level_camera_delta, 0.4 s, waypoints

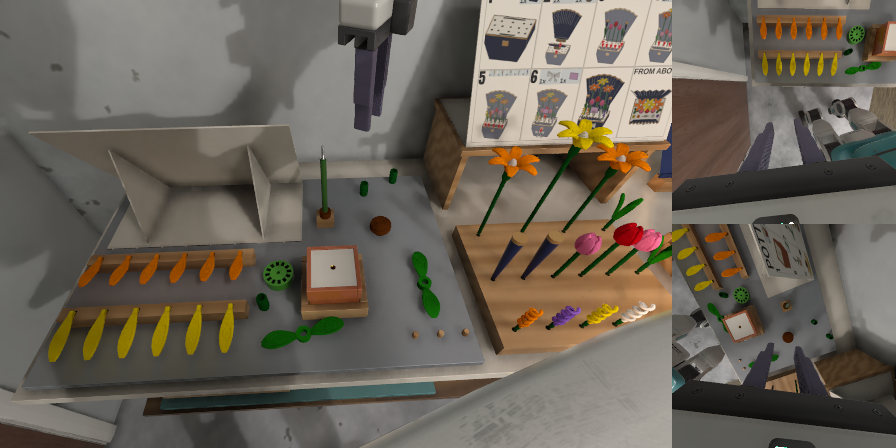R 51 264 453, 0 100 0, 44 0 90, 38. L -376 229 58, 0 100 0, 98 0 20, 38. Base. Head -22 49. Camera 1332, 0 76 65, 100 0 0

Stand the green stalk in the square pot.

R455500520500583500492 L500499500500500500500 B500500500 E500500
